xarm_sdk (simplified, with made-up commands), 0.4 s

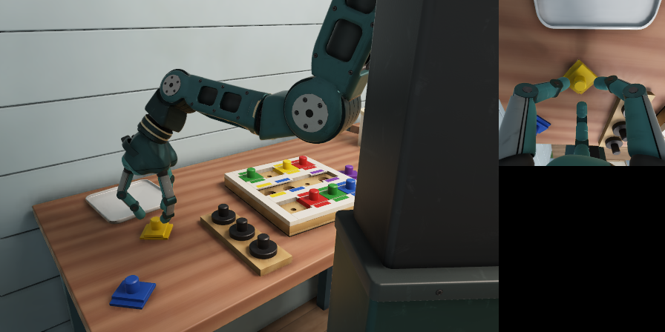R 281 372 51, 0 -1 -100, 17 -98 1, 43, tips 0 -30 152, 26 15 153, -26 15 152. Base. Camera -386 212 411, 93 -3 -37, -4 -100 0
arm.set_servo_cartesian([280.8, 371.9, 51.3, 179.3, -0.1, 10.1])
arm.set_gripper_position(247)
arm.move_thumb(0.0, -29.6, 152.1)
arm.move_index(25.8, 14.9, 152.6)
arm.move_middle(-25.9, 15.0, 152.0)
base.move(0.0, 0.0, 0.0)

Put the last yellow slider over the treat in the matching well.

arm.set_servo_cartesian([280.0, 374.7, 49.9, 179.9, 0.0, 10.7])
arm.set_gripper_position(249)
arm.move_thumb(0.0, -29.7, 152.0)
arm.move_index(25.4, 14.5, 151.8)
arm.move_middle(-25.9, 15.2, 152.0)
base.move(0.2, 0.0, 0.0)
